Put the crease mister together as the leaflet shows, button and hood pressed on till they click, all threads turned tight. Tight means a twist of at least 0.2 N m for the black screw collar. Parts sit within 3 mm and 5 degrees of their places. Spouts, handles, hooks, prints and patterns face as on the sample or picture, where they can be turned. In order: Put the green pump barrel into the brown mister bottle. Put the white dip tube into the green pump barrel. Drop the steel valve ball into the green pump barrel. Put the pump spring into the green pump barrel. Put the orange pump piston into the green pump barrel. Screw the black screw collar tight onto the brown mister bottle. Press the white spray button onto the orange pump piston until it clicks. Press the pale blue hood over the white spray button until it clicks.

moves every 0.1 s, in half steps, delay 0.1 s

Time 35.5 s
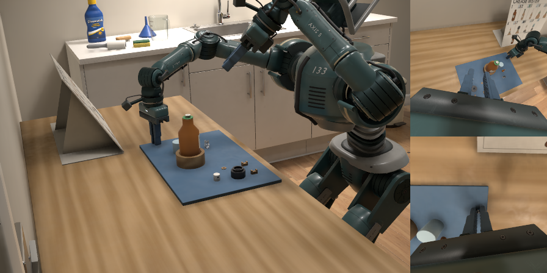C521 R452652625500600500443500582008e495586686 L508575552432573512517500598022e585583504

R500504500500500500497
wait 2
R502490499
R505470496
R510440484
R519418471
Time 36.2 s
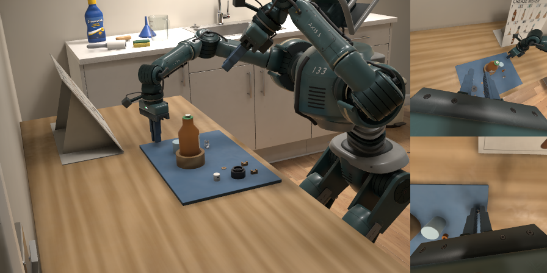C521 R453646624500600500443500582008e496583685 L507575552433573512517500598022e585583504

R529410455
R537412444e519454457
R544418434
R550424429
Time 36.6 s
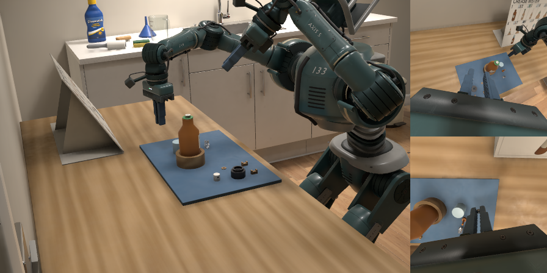C521 R459629614500600500443500582008e498577680 L507575552433573512517500598022e585583504

R554434423
R556440417
R557450415
R558460414
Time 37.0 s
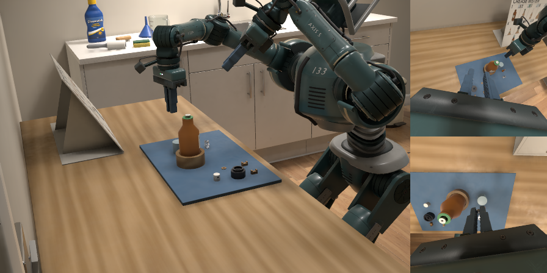C521 R471615598500600501443499582008e503571667 L507575552433573512517500598022e585583504

R551476426
R538490441
R522498467
hold
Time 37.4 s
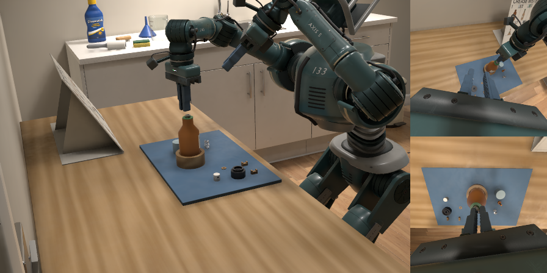C521 R481611583500600501443499582008e509569651 L508575552432573512517500598022e585583504

R500500500
hold
hold
R501508502e501494506
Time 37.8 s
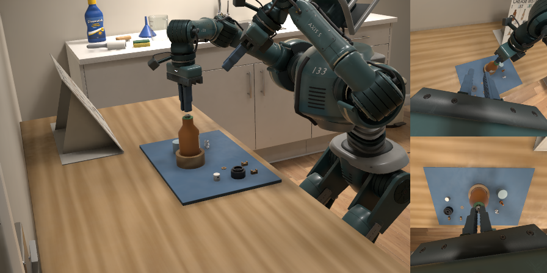C521 R481611583500600500443499582008e509569651 L508575552432573512517500598022e585583504

R502516504
R502522504499500498500
R502526504
R501522502
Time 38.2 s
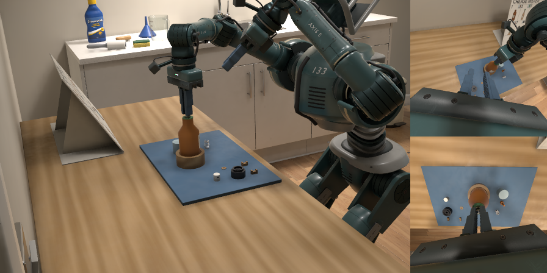C521 R481615584500600500443500582008e508569654 L508575552432573512517500598022e585583504

R502522499500500500500
hold
R500514500
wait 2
R500506500
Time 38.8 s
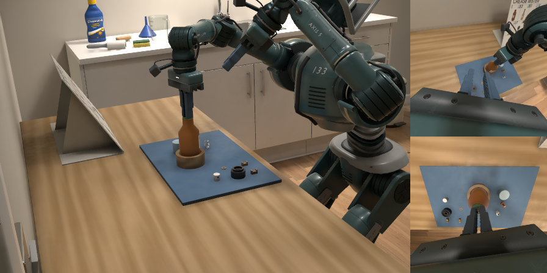C521 R481616584500600499443500582008e508570654 L508575552432573512517500598022e585583504

R500500500502500499510
hold
hold
hold
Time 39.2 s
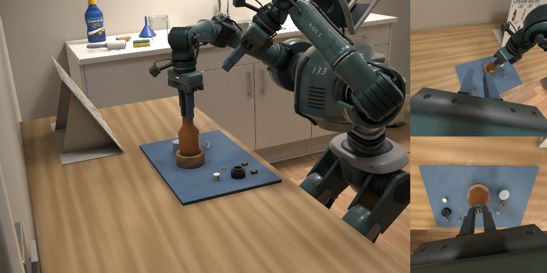C521 R481616584500600500443500582018e508570654 L508575552432573512517500598022e585583504

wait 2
R501486502
R504474509498500501514
R512476525
R520488546500500500500 L500500500
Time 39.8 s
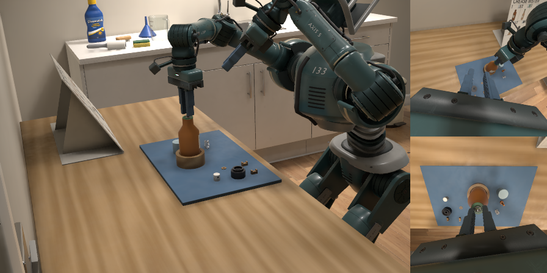C521 R482613585500600500443500582024e508568657 L508575552432573512517500598022e585583504

R525514561
R529538568
R530560567e484500581
R528568562e487506573
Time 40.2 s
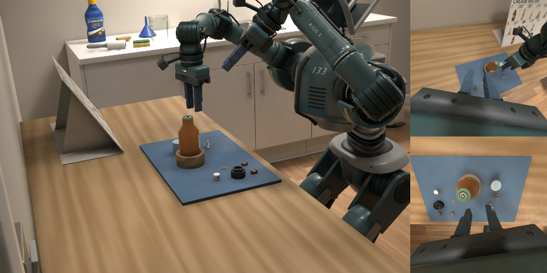C521 R487617598500600500443500582032e504566673 L507575552432573512517500598022e585583504

R527576556e487514560
R522578549e487520551
R516570537e488522535
R510554522e490520520
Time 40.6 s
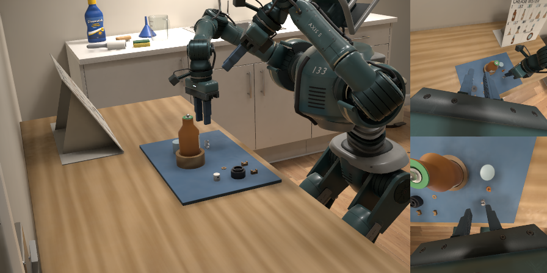C521 R492633609500600500443500582032e502569684 L507575552432573512517500598022e585583504

R507530510e495510509
R502510504e499502503
hold
R500500500
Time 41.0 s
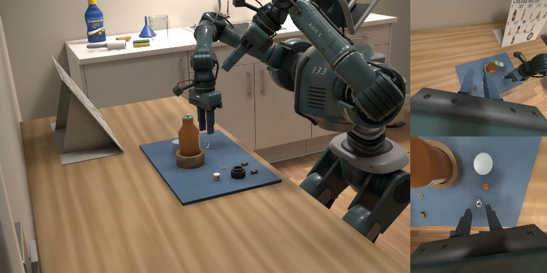C521 R493639611500600500443500582032e501571685 L507575552432573512517500598022e585583504

R500502500
R500514500
R497528499500498500490
R497538499
R497538499
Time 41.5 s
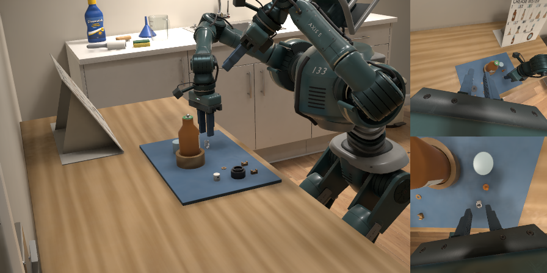C521 R493642611500600500443500582023e500573685 L507575552432573512517500598022e585583504

R500532500
R500522500
hold
R500504500
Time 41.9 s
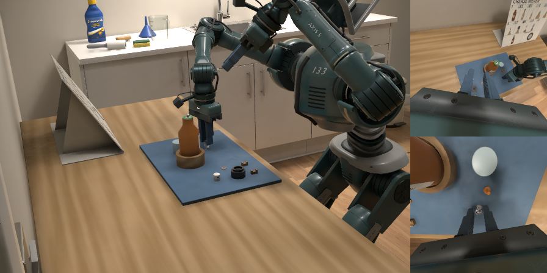C521 R493648611500600500443500582022e499575684 L507575552432573512517500598022e585583504

hold
R500500500500500500486
hold
hold
hold
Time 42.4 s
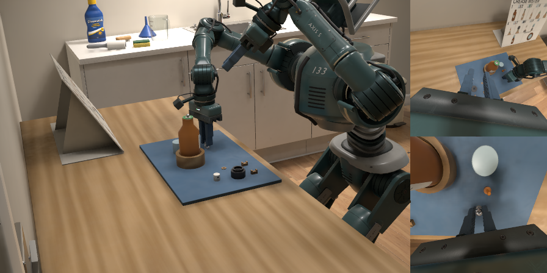C521 R493649611500600500443500582014e499575684 L507575552432573512517500598022e585583504

hold
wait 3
R499484498
R497464493
R490438480e512474488
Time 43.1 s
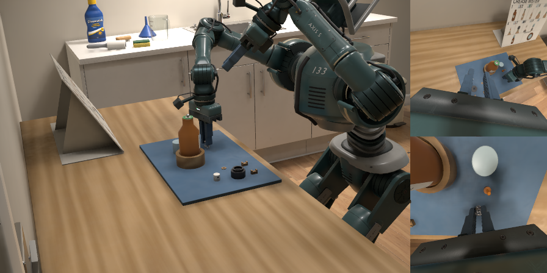C521 R493647611500600500443500582013e499575684 L507575552433573512517500598022e585583504

R486420471e515470475
R483408460e517468463
R479406452e518472451
R476406445
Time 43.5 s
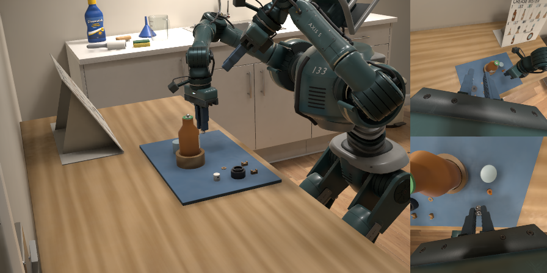C521 R490632606500600500443500582013e502569680 L507575552432573512517500598022e585583504

R474408442
R474418437
R470430434
R474458442
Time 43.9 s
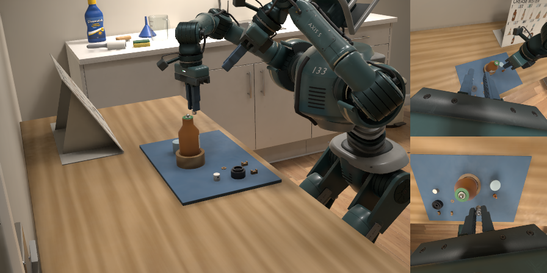C521 R484611592501600500442500582013e508566660 L507575552432573512517500599022e585583504

R481486456
R488500475
hold
hold
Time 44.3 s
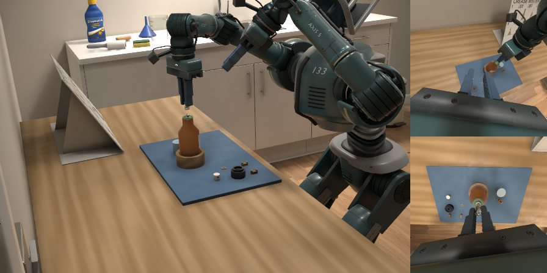C521 R481607584500600500442500582013e510568651 L507575552432573512517500598022e585583504

hold
hold
R500506500
R500514500
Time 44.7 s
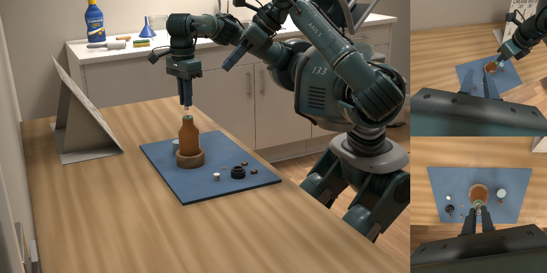C521 R481607584500600500442500582013e510568652 L507575552432573512517500598022e585583504

R501522502
R503524501
R502524499
R500522500
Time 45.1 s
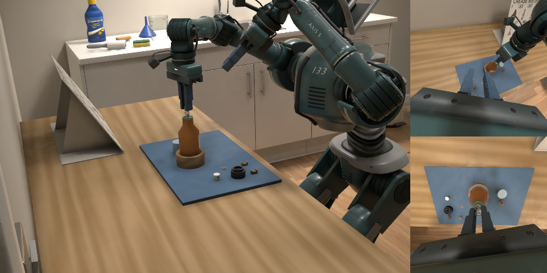C521 R481612584500600500442500582013e508569653 L507575552432573512517500598022e585583504

R500522500
R500526500
R500528500502500499500
R500524500
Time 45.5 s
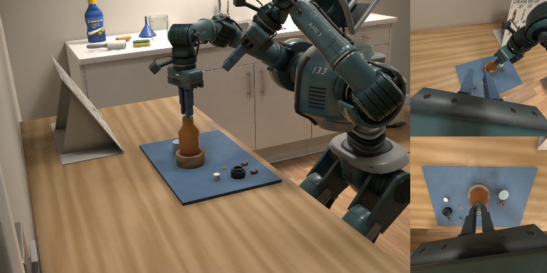C521 R481615584500600499442500582013e507570654 L508575552432573512517500598022e585583504

hold
hold
hold
R500506500
R500500500502500499510
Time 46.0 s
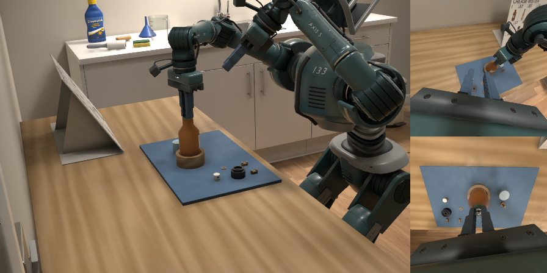C521 R481616584500600500443500582013e507570654 L508575552432573512517500598022e585583504

R500500500502500499509
hold
hold
hold
hold
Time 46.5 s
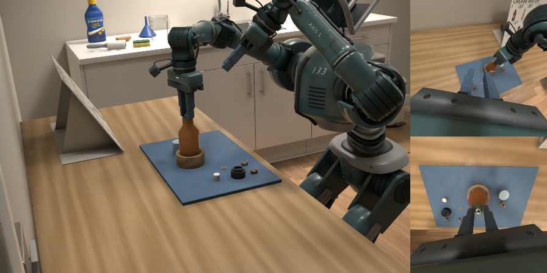C521 R481616584500600500443500582022e507571653 L507575552432573512517500598022e585583504

R499486503e507488501
R501472511500500500503
R501464530
R501472553
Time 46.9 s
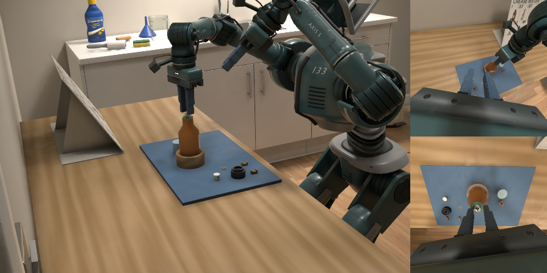C521 R481611587500600501443500582025e508567656 L508575552432573512517500598022e585583504

R500496569
R501526575
R501554571
R501572562e482514573
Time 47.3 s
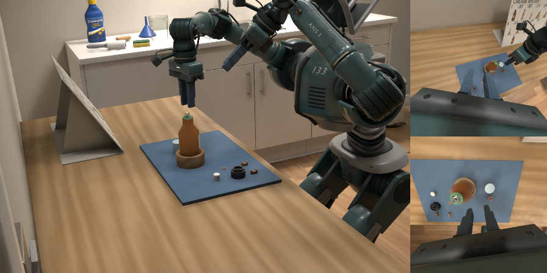C521 R481615601500600500443500582025e504567673 L507575552432573512517500598022e585583504

R502584550
R501586539500500500500
R501576529
R500558518
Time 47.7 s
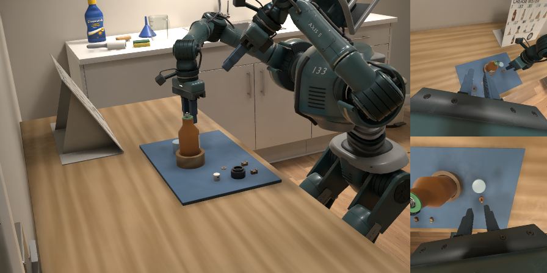C521 R482633610500600500443500582025e501572683 L507575552433573512517500598022e585583504

R500532509
hold
R500500500
hold
R500502500
R499514498
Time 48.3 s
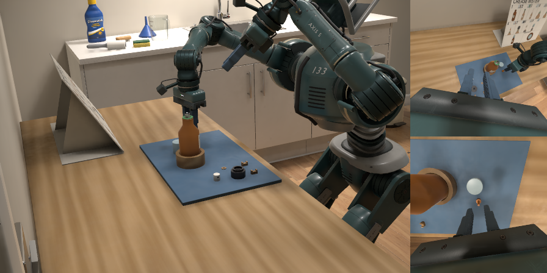C521 R482637611500600500443500582025e500574684 L507575552432573512517500598022e585583504

R497530499500498500489
R497542499e494514496
R500542500e495512498
R500534500e496510495
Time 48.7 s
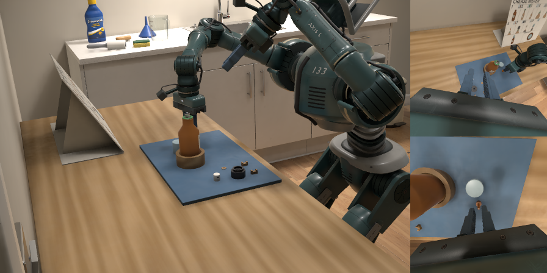C521 R481643611500600500442500581014e499576683 L507575552432573512517500598022e585583504

R500524500
R500514500
hold
hold
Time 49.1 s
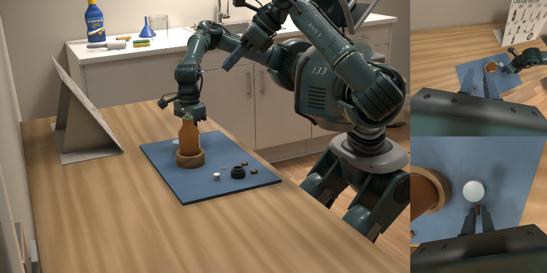C521 R481648611500600500442500581014e498577683 L507575552432573512517500598022e585583504

R500500500499500498486
hold
hold
hold
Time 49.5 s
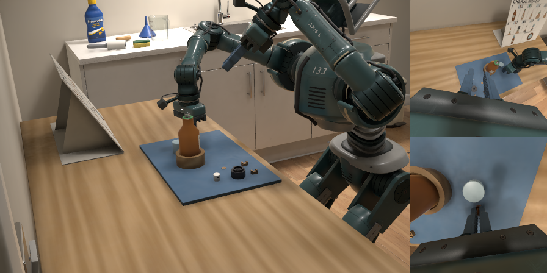C521 R481648611501600500442500581005e498578683 L507575552432573512517500598022e585583504

hold
hold
R500484496
R500464491
R500440482
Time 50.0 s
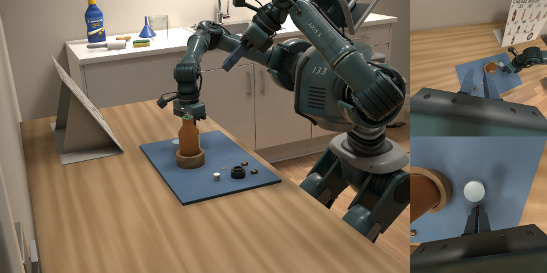C521 R481646611501600500442501581005e498577683 L507575552433573512517500598022e585583504

R499422471
R499410461501500502500
R500406453e523464451
R499406447e527466440
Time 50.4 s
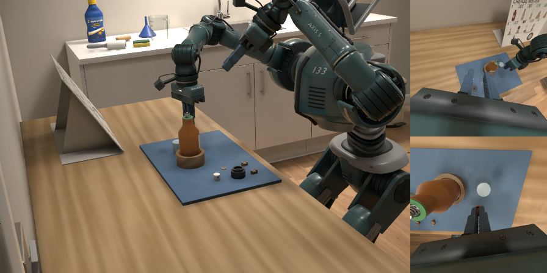C521 R481627603500600500442500582005e502570675 L507575552432573512517500599022e585583504

R499408443e527472431
R498418436e529482422
R499428434
R501458442
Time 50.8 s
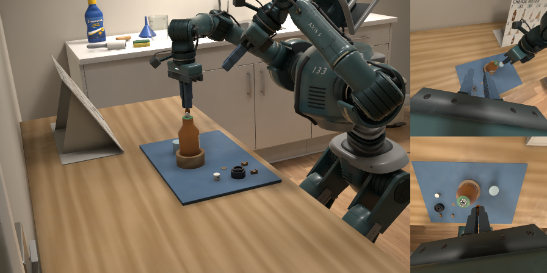C521 R481609590500600500442500581005e508566659 L507575552432573512517500599022e585583504

R501484455
R498500477
hold
R497500499
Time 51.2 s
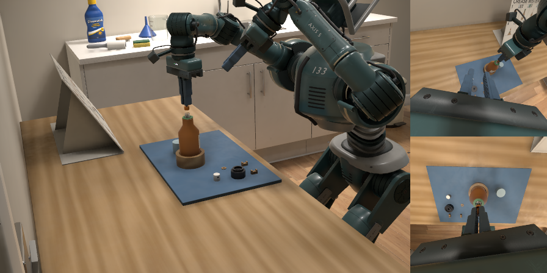C521 R481607584500600500442500581005e510567651 L507575552433573512517500599022e585583504

hold
hold
R502508499
R503514501
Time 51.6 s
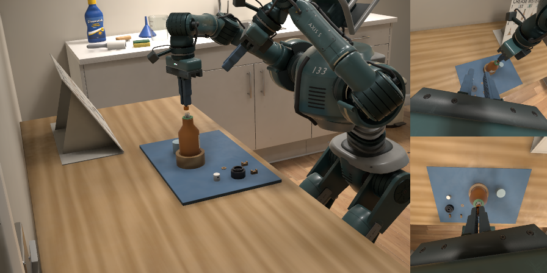C521 R481607584500600500442500581005e510567651 L507575552432573512517500598022e585583504

R501520502
R501524502
R502526499
R502532499
